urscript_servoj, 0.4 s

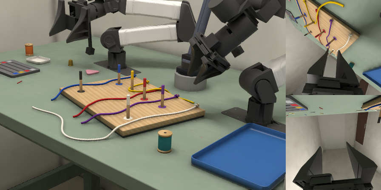R joints -48 -81 167 22 32 -23, 266 -324 131, 97 21 -16, -23 97 -13, 75. L joints 28 -65 150 51 76 38, 168 169 106, 49 -52 -70, 8 83 -56, 28. Camera 954 884 433, -61 -71 -34, -76 65 2
servoj([-0.8305, -1.4165, 2.9152, 0.3775, 0.5518, -0.3956]) # right
rq_move(0) # right
servoj([0.4814, -1.1292, 2.6128, 0.8939, 1.3346, 0.6565]) # left
rq_move(159) # left

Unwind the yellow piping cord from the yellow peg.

servoj([0.7626, -1.0253, 2.5797, 0.8570, 1.4648, 0.5851]) # left
